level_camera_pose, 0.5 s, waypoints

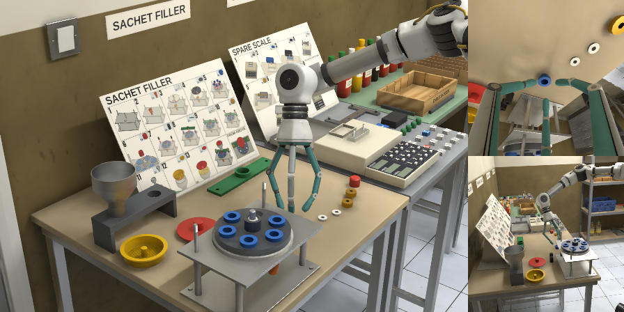R 129 724 1202, -3 91 -41, 77 -24 -60, 48, tips 0 -31 200, 26 15 199, -26 15 200. Base. Camera 776, 0 44 90, 100 1 0
R532681551497591459577476440048t500500500i500500500m500500500 B500500500

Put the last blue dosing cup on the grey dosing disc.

R532683550501600493586496450047t500501500m501500499
